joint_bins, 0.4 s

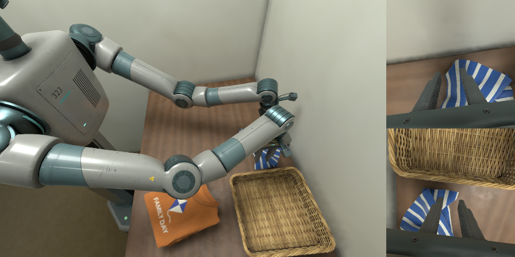R joints 64 1 -52 48 -134 97 118, 757 -42 75, 0 0 -100, -99 -12 0, 34. L joints 53 -7 -10 54 -2 -89 19, 838 118 74, 32 4 -95, 12 -99 0, 43. Torso joints 755. Base. Camera 571 -399 764, -14 60 -79, 99 7 -12

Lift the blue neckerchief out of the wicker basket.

127 123 126 110 127 116 119 67 130 128 128 111 128 144 129 86 128 128 128 128
